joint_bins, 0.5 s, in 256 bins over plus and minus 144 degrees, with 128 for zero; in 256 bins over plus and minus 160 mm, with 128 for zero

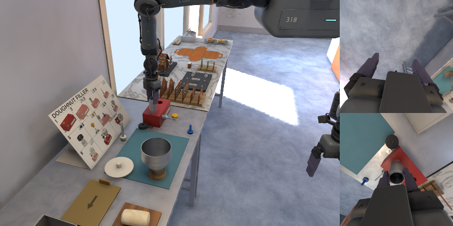R joints -48 86 -76 89 34 -2 135, -150 -600 150, 0 0 -100, -73 -68 0, 41. L joints 19 -7 -36 88 19 -108 18, 464 -5 271, 0 0 -100, 0 -100 0, 94. Torso joints 721. Base. Camera 1027 -455 827, -84 -4 -54, -5 100 0

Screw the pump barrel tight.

127 128 128 128 128 128 145 99 128 128 128 128 128 128 128 255 128 128 128 128
